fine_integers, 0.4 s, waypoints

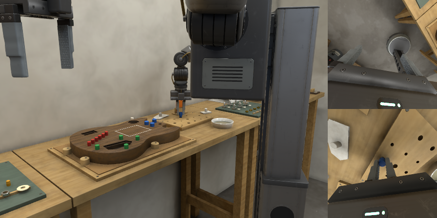R 299 -623 49, 0 0 -100, -97 -23 0, 18. L 322 460 403, 0 0 -100, 0 -100 0, 110. Base. Camera 33 863 443, 23 -94 -24, -97 -23 -1
29924,-62280,4874,-24589,19513,-57,1833,32213,45992,40324,-31414,4,10,11000,0,0,0

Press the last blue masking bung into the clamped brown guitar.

30625,-58020,11271,-24640,19548,42,933,32164,46038,40317,-31414,8,0,11000,0,-1,-3
